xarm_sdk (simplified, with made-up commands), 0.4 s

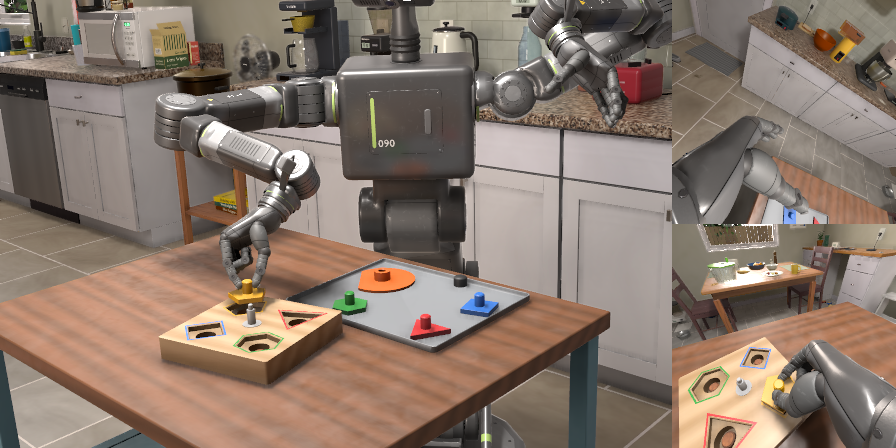R 588 -232 83, 60 15 -79, 23 -97 -1, 6, tips 15 30 124, 16 57 125, 6 45 63, -10 43 56, -22 42 51. L 394 333 340, 79 -30 -53, -11 -93 36, 96, tips 15 12 123, 21 -106 124, 4 -106 125, -13 -107 122, -28 -104 102. Base. Camera 1944 170 595, -94 -17 -29, -16 99 -6
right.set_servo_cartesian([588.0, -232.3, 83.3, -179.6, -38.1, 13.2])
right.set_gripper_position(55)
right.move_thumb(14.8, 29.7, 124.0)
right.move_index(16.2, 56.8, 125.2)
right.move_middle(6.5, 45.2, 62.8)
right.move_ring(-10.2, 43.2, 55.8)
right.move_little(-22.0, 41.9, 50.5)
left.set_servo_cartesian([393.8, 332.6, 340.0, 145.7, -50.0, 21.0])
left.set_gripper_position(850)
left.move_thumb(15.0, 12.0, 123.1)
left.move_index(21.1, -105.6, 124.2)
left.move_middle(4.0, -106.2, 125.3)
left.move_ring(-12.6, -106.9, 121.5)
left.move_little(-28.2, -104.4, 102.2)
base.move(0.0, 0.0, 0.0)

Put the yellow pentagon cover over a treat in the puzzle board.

right.set_servo_cartesian([589.3, -235.1, 80.3, -179.7, -38.1, 13.3])
right.set_gripper_position(0)
right.move_thumb(15.9, 40.6, 121.4)
right.move_index(17.8, 47.1, 121.9)
right.move_middle(6.4, 44.6, 62.9)
right.move_ring(-10.5, 42.6, 56.1)
right.move_little(-21.2, 41.1, 51.2)
left.set_servo_cartesian([393.8, 332.6, 340.0, 145.7, -50.1, 20.9])
base.move(-0.1, 0.2, 0.0)
